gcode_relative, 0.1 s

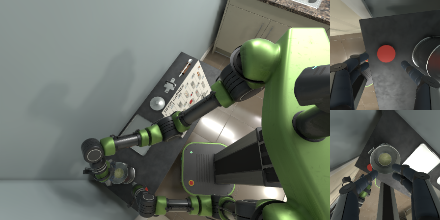R 616 101 1054, -1 0 -100, 19 -98 0, 31, tips 0 -24 145, 12 24 147, -12 24 147. L 491 193 857, 6 5 -100, 75 -66 1, 71, tips 0 45 146, 12 -43 146, -12 -43 147. Base. Camera 316 123 1937, 6 -38 -92, -100 -5 -4

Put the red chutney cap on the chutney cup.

T1 G91 G1 X0.0 Y0.0 Z0.0 A0.0 B0.0 C0.0 S30.2
T2 G91 G1 X0.5 Y-0.2 Z-1.5 A-0.4 B0.8 C0.3 S72.2
